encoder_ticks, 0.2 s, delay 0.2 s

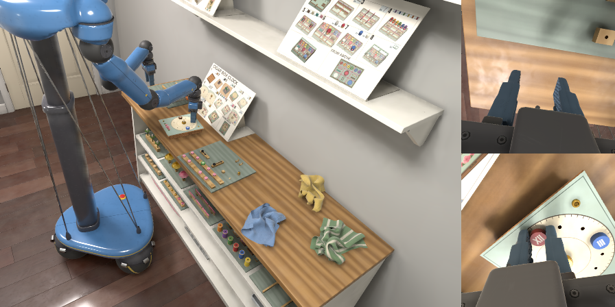R joints -34 30 62 0 -92 55, 520 87 850, 0 0 -100, -36 -93 0, 21. L joints 45 1 113 1 -110 -31, 336 472 904, 6 4 -100, 25 -97 -3, 44. Torso joints 730. Base. Camera 117 -1449 1862, 31 73 -61, 94 -32 10
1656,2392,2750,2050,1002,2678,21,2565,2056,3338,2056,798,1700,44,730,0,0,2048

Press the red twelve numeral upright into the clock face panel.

1656,2395,2736,2050,1013,2677,36,2565,2056,3337,2056,798,1700,44,730,0,0,2048
